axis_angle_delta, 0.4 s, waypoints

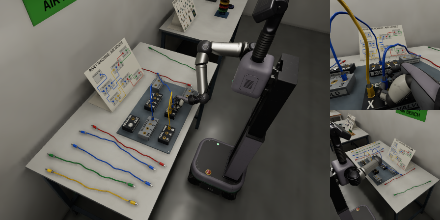R 422 181 67, 46 69 -55, 86 -51 8, 2, tips 15 29 90, 16 48 92, 6 38 52, -9 37 46. Base. Camera 117 1070 1118, 24 -61 -76, -91 -41 4

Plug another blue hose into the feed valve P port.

position: 0.0 0.0 -0.3; rotation: -0.34 0.86 0.39 0.2; gripper: 0.0; thumb: 0.3 2.3 -1.5; index: 0.6 -2.3 -2.1; middle: 0.0 0.0 0.1; ring: 0.0 0.0 0.1
base: 0.0 0.0 0.0
